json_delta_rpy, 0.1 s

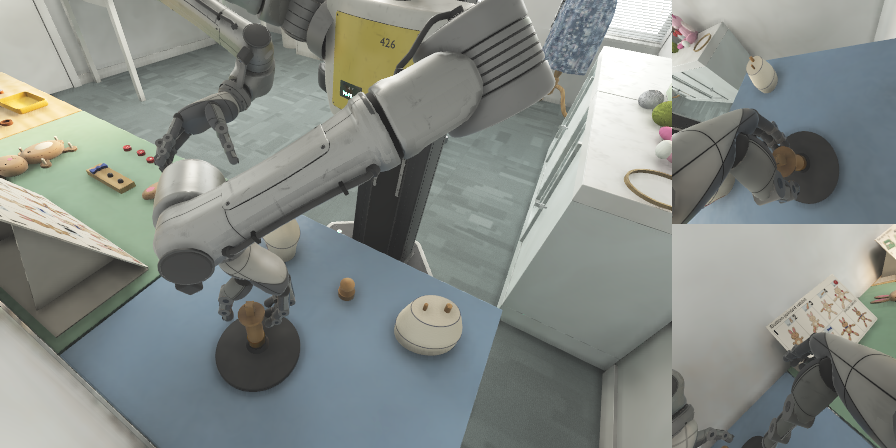R 541 -79 252, 60 67 -43, 72 -69 -7, 104, tips 9 -10 133, 25 112 135, 7 113 135, -11 113 131. L 646 155 112, 26 -19 -95, 74 -59 32, 49, tips 13 -18 134, 25 -83 136, 6 -83 136, -11 -84 131. Base. Camera 811 430 602, -59 -43 -68, -62 78 5

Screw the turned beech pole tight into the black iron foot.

{"left": {"position": {"x": -0.5, "y": 0.4, "z": 0.5}, "rotation": {"roll": 0.2, "pitch": 0.2, "yaw": 12.1}}}
